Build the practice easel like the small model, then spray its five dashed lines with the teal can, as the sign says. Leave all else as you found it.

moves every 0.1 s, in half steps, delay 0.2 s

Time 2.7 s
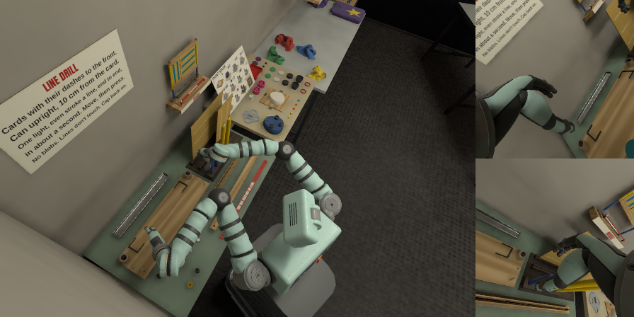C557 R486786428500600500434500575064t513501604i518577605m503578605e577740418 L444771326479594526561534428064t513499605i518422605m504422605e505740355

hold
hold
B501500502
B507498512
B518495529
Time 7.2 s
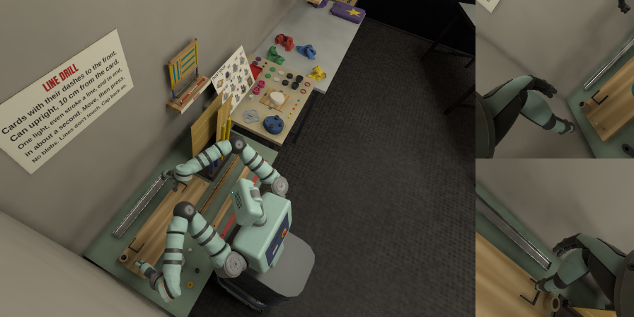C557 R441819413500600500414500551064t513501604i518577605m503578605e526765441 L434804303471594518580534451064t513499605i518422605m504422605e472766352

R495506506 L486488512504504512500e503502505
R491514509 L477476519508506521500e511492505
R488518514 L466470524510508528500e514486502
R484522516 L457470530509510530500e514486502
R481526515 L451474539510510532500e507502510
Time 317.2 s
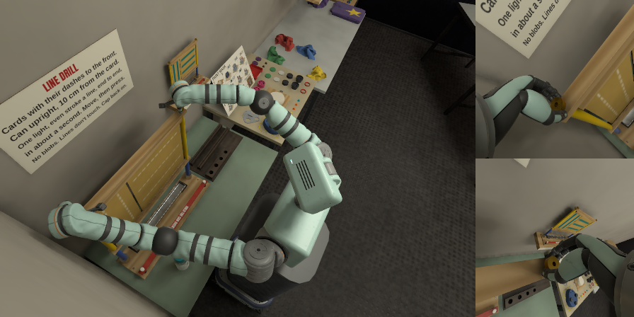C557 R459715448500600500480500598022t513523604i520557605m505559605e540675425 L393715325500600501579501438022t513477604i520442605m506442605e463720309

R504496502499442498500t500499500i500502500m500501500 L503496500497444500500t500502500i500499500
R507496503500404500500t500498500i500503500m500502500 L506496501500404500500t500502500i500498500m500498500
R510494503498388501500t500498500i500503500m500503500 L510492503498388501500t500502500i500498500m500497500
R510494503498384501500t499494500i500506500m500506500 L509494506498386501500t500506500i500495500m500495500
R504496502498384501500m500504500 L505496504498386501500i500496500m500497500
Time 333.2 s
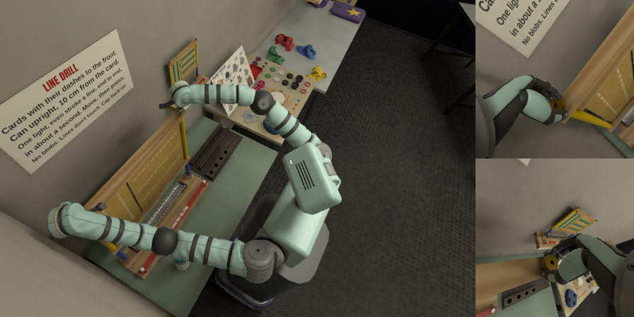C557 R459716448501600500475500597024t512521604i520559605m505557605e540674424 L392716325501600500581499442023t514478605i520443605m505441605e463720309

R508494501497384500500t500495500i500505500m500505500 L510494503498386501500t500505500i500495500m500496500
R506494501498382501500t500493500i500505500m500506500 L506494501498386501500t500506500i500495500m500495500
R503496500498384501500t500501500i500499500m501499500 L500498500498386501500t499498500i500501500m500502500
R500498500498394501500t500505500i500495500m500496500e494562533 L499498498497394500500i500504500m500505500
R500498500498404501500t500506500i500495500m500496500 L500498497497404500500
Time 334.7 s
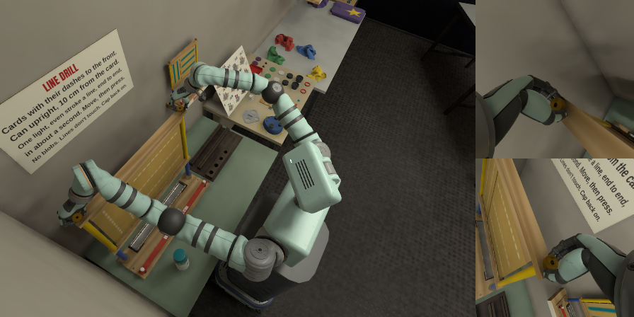C557 R459716449501600500400501504021t511523604i520558605m505556605e554685450 L393716326501600500579499561021t514476604i520443605m506442605e467716324

R497502500502616499500t503509498i499494499m500496499 L498502497502616499500
R498502501503616500500i499495499 L499502498502616499500t498490497
R500502503504614499500t502508498 L500502500502614499500t498491498
R500498500503580500500t501504499i500498499m500498499 L501498502502580499500t499496499i500502500m500502500
R502494499502532499500t499500500i500500499m500500499 L501494502502532499500t500501500i500499500m500499500
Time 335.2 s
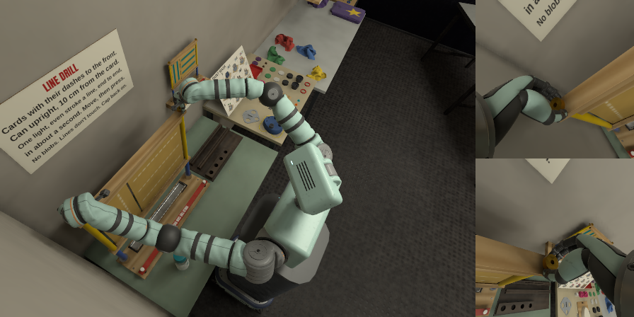C557 R460716449500600499456501590021t512523604i520558605m506556605e547672433 L393716325500600499592500460021t514476604i520443605m506442605e464725313

R505494504500474497500t500499500i500501500m500501500e515490514 L505492504500474500500
R508496504500420500500t500498500i500502500m500502500 L507494503500420500500t500502500i500498500m500498500
R510496500498392501500t500498500i500502500m500503500 L510494503500392500500t500502500i500497500m500498500
R510496500498384501500t500496500i500504500m500505500 L510494503500386500500t500503500i500496500m500497500e507504527
R504494499498384501500t500495500i500504500m500505500 L506494501498386501500t500506500i500496500m500496500
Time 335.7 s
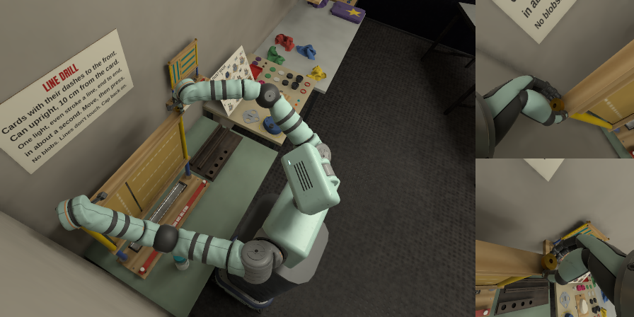C557 R459716448501600500444501583025t512521604i520560605m506558605e546671431 L392716325501600500596499473026t514479604i520441605m506439605e464723313

R500496497498384501500t501500500i500499500m500500501 L500498497498386501500t499500500i500500501m500501500
R499498498498392501500t501504500i500496500m500496500e496564537 L498500497500394500500t499497500i500504500m500505500
R500498500498402501500m500496500 L499500496499404498500i500504500m500505500
R500496497498416501500i500496500m500496500 L502498496497418500500i500504500m500505500
R504498495498452501500i500499500m500499500 L506496498498454501500t500497500i500502500m500501500
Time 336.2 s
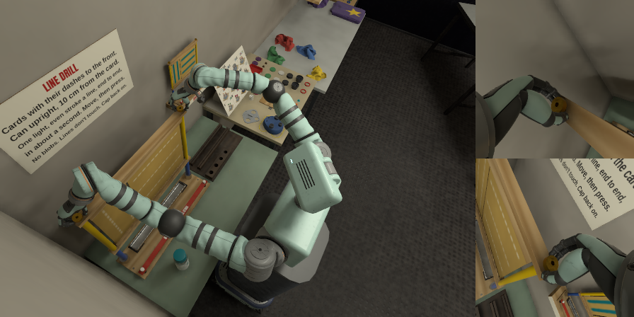C557 R459716449501600501400502492027t512520604i520560605m506559605e555683449 L392716325501600501571499570027t513480604i520440605m506440605e467717323

R507498495t501509498i499497499m500496499 L508496497498486501500t501490498i500504499m500504498
Rt501515496i499494499m500494498 Lt502483495i499507498m499507497
R505498497500510500500 L508498497501510502500i499507498
R502500499500542500500t501514496i499492498m499492497 L506500498503542500500t501485496i499507499m499508498
R503502500501576502500t501514496i499491498 L504502499500576500500t501487497
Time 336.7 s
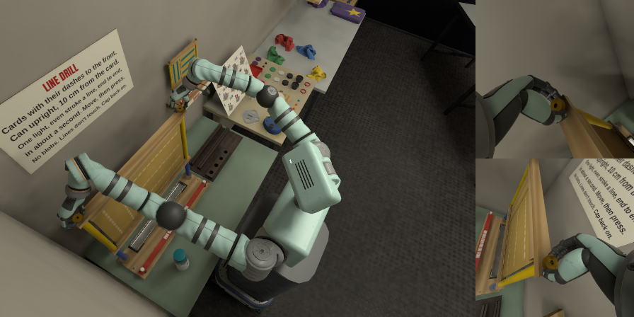C557 R459716448501600500407501464022t513523604i520559605m506557605e550689448 L392716325500600500548500588021t513476604i520444605m505441605e468705325

R504502499503596500500t502515496m499492497e524440488 L504502499500596500500t499488497e487582468
R503502498502606499500 L503502498500608500500t499489497i499506498m501507498
R500502497500612500500t503515496m500493498 L499504496500614500500t498492498i500504499m501504499
R498502497500614500500 L498504497500614497500t498495498i500502499m501503499
R497502500502616499500t503513496i499493498m500494498e436474405 L497502500500614497500t497497499i500501500m500502500
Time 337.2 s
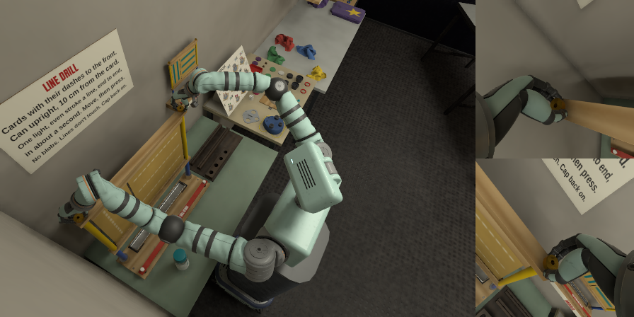C557 R460716449501600499409501542021t511524604i520558605m505556604e555677446 L393716326500600500597500526020t514476604i520444605m505442605e466724320

R498502504503616498500t503512497i499494499m500495499 L498502501502616499500m500501500
R501498502504584499500t501506499i499497500m500498500 L500498500503586500500t499498500i500501500
R502496499503536500500t499500500i499500500m500501500 L501494502500538500500t500499500i500501500m500500499
R507494503502480499500t499499500i500501500 L507492503499480498500t500501500i500499500m500499500
R510496503499424498500t500499500i500502500m500502500 L510494503500424500500t500501500i500498500m500498500
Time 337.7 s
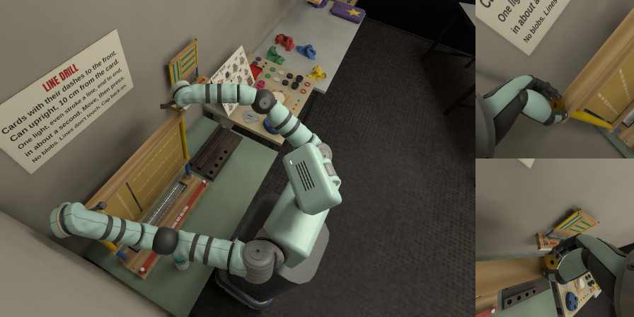C557 R459716448500600500478500598022t511523604i520558605m505556605e541673424 L392716325500600500579500439023t514478604i520444605m505442605e463721310

R510496503497394500500t500498500i500502500m500503500 L511494505500394500500t500502500i500497500m500498500
R508496501498386501500t500497500i500503500m500504500e557520585 L510494503500386500500t500503500i500496500m500497500e508508529
R504496499498384501500t501494500i500505500m500505500 L503496500498386501500t500506500i500495500m500495500e507486531
R500496497498382501500t501498500i500501500m501502500 L498498497498386501500t499502500i500498500m500498500
R499496498498390501500t502504500i500495500m501496500 L498500497500392500500t499497500i500504500m500505500
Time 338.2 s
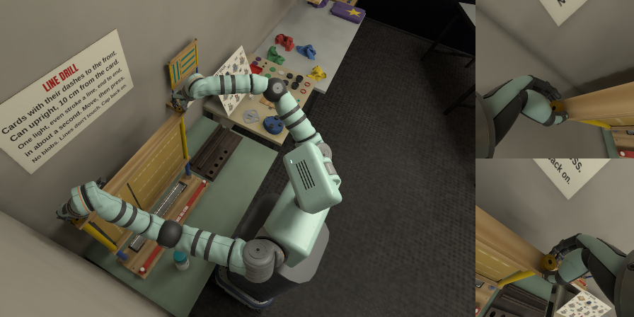C557 R460716449501600500415501553028t511520604i520561605m505560605e552672440 L393715326501600501599499514029t513480604i520440605m505438605e465725316

R500498500498402501500i500495500m500496500 L500500497497402500500m500505500
R502498499498414501500i500495500m500496500 L502498496497416500500m500505500
R505498497498448501500t500502500i500499500m500501500 L507496495498448501500t500498500i499501500m500501500
R505498494501482502500t501508498i499496499m500498499 Lt501491498i499504499m500504499
Rt501515496i499493498m500495498 Lt501485496i499507498m500507498
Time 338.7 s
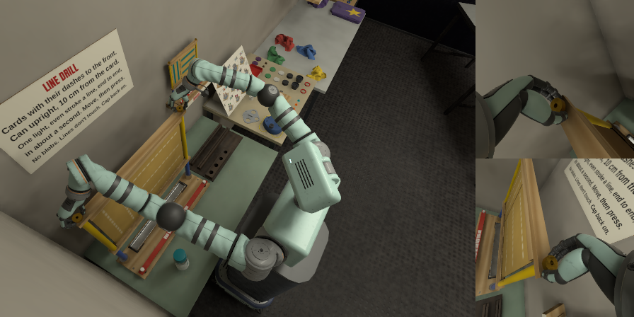C557 R459716449501600500406501466025t513521604i520559606m505558605e551688448 L392716325501600500550500586025t513479604i520443605m505441605e468708325

R507498495500508500500t501517495i499492498m500493498 L506498498500506500500t502483495i499508498m500508497
R504500499500540500500t501517495i499490498m500492498 L504500499500538500500t501486496i499508498m500509497
R503502500500574500500e529458504 L504502499500574500500t501488497m500508498e490588485
R504502499500594500500 L504502499500596500500t500489497i499506499m500507498
R503502498500606500500t503515496i499492498 L503502498500608500500t499490497i499505499m500505498
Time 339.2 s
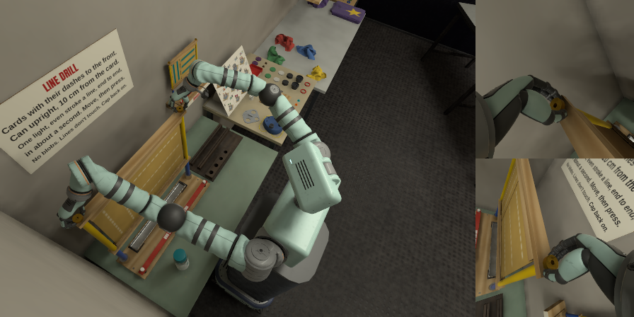C557 R459716449501600500400501491021t511524604i520557605m506557604e554684449 L393716325500600500570500571020t514476604i520444605m505442605e467716324

R500502497500612500500t504513496i499493498m499494498 L500502497502614499500t499492498i500504499m500504499
R496502498502614499500t504511497i499494498m499495498 L498504497502614499500t498494498i500503499m500503499e487520450
R496502501503616498500t504510498i499495499m500496499 L498502497500614500500t498495499
R500502503503616498500t503509498m500497499 L499502498502616499500
R501502502503588500500t503510498 L500502500502590499500t499493498
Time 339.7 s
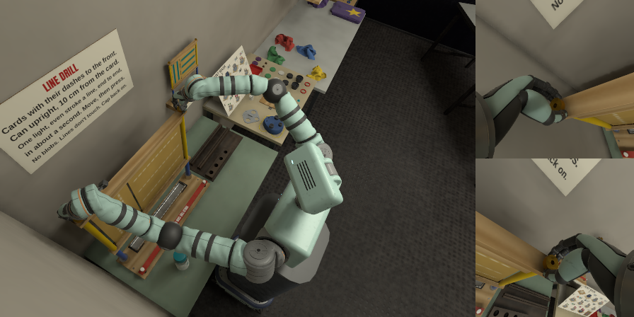C557 R460716449501600499434501575021t512523604i521557605m505556604e551672438 L393716325500600500599500485021t514477604i520444605m505442605e465726315

R503502500503542500500 L501500502500544500500t499491498
R506502501502512499500 L505500504500512500500m500504499
Lt498490498i499504499
Rt502508498 Lm500505499
hold
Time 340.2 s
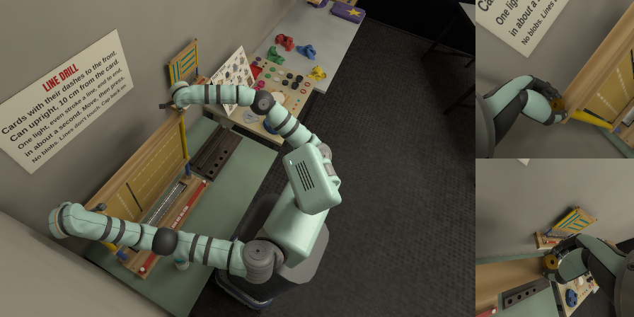C557 R459716449500600500480500598021t512523604i521558605m505556604e540674424 L393716325500600500578500438021t514477604i520444605m505442605e463721310

Rm500498500 Lt499491498
Lt499492498m500504499
Lt499493498i500503499
Lt499494499i500503500m500503499
R504500502t501506499i499496499 Lt499496499i500502500
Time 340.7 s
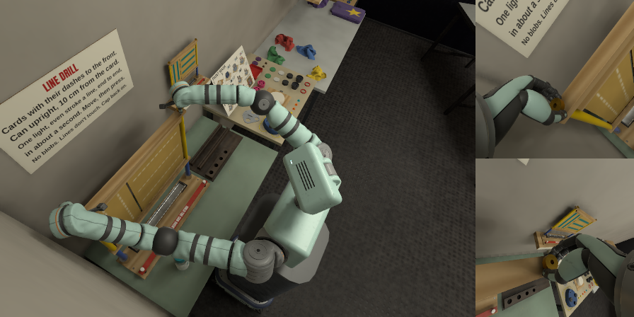C557 R459716448500600501480500598022t513523604i521558605m505557605e540674423 L393716325500600500578500438021t513477604i520444605m505442605e463721310

R504498502t500502500i500498500m500499500 L503498500t500498500i500501500m500501500
R501496502499494498500t500499500i500501500m500501500e499500496 L502494499499496498500t500500499i500499500m500499500
R500496500499456498500t500499500m500502500e528486529 L500494497499456498500t500501500
R503496500498412501500t500499500i500502500m500503500 L503496498500412500500t500502500i499498500m500498500
R508496501498390501500t500498500i500503500m500503500 L507494503500390500500t500502500i499497500m500498500
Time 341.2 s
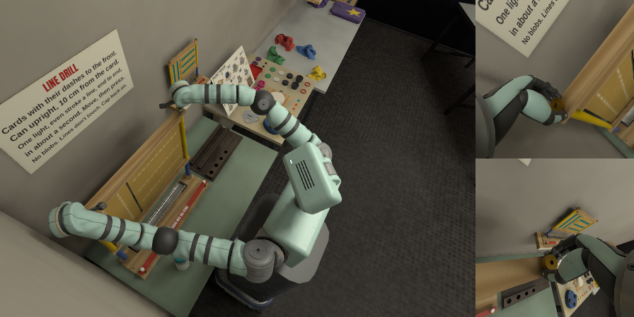C557 R459716449501600500474500596024t513521604i521559606m505557605e540673423 L392716325501600500582499443024t513478604i520443605m505440605e463721310

R510496503498384501500t499495500i500505500m500505500e555526586 L509494506500386500500t500505500i500494500m500495500
R507496503498384501500m500505500 L505496504498386501500t500505500m500494500
R503496500498386501500t500503500i499496500m500498500 L502498499497386500500t500498500i500502500m500502500
R499496498498394501500t500504500i499496500m500498500 L500498497497396500500
R499496498498404501500t501510498i499494499m500495499 L500498497498406501500
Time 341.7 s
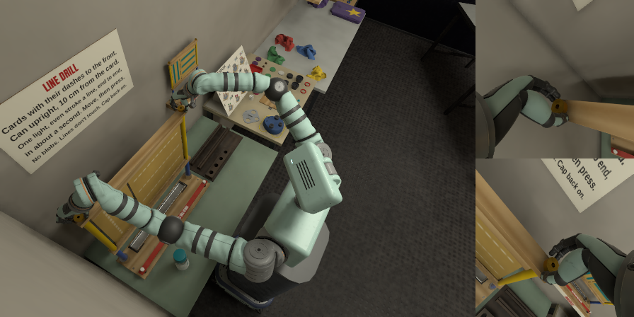C557 R460716449502600501404501527034t513517604i521564606m505563605e555676444 L393716325501600501591499541034t512483604i520438605m505435605e466723319

R502498496497424502500t500503500i500496500m500497500 L502498496498424501500t500497500i500503500m500505500
R504498495498460501500t500503500i500497500m500499500 L505496494498462501500t501497500i500501500m500501500
Rt500509498i499494499m500497499 L508496494500490500500t501491498i500504499m500504499
R507498495t501517495i499491498m500494498 Lt502484495i499507498m500506497
R506500498500516500500i499491497 L506498498500514500500t502484495i499508498m500508497
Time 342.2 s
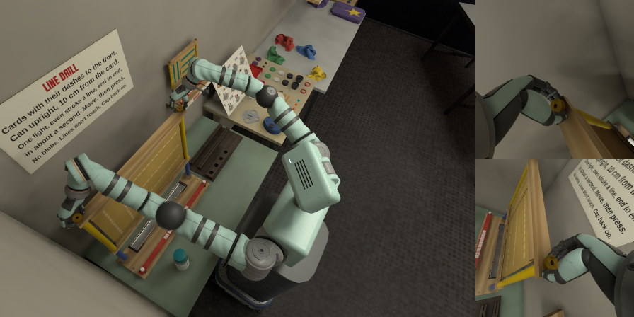C557 R459716449501600500407501463024t513521605i520559606m505558605e550689448 L392716325501600500548500588025t512479604i520443605m505441605e468705325

R503502500500550500500i499490497m500493498e525472507 L506500501500550500500e493570493
R503502500500580500500t501514496m500494498 L506502501500580500500t500487497
R503502498500598500500t503513497i499491498 L504502499500600500500t499488497
R502502496500608500500m500495499 L503502498502610499500i499506499
R500504497502614499500t504513497 L500502497502614499500t498489497i500505499m500505499
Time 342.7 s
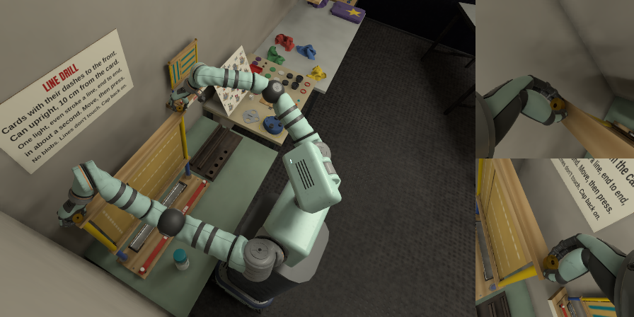C557 R459716449501600499400501506021t511524604i520557605m505557604e555683449 L393716325501600500580499560021t514476604i520444605m506442604e467717323

R499504498502616499500t504512497i498493499m500496499 L498502497502616499500t498491497i500504499e488514452
R497504502503616498500t504510497i498494499m500497499 L497502500502616499500t498492498i500503499m500504499
R498502504503612498500t503508498i498495499m500498499 L497502500502612499500t498494498m500503499
R501500502503576500500t501504500i500498500m500499500 L498498501503576500500t499497500i500501500m500501500
R503496500t499500500i501500500m500501500 L501494502t500500501i500500501m500499500
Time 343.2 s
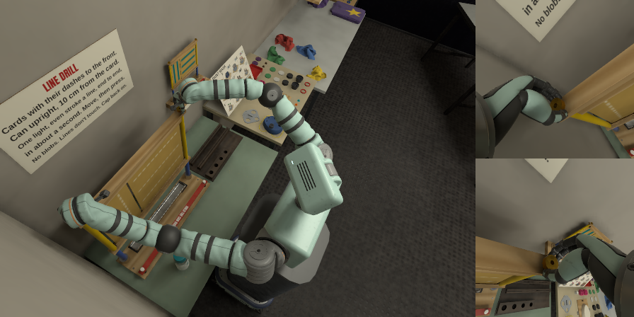C557 R459716448500600499457501590021t512523604i520557605m505556604e547671432 L393716325501600499591499458021t514477604i520444605m506442605e464724313

R506496505502468499500t499499500i501501500m500501500 L507494503500468500500t500501500i500499500m500499500
R508496504499416498500t499499500i500502500m500502500 L510494503499416498500t500501500i500498500m500498500
R511496502499390498500t499498500i500502500m500503500 L510494503499392498500t500502500i500497500m500498500
R508496501498384501500t499496499i500504499m500505500 L507494503498386501500t500505500i500494500m500496500
R504496499498384501500t501494500i499505500m500505501e537548574 L503496500498384501500t500506500i500494500m500495500
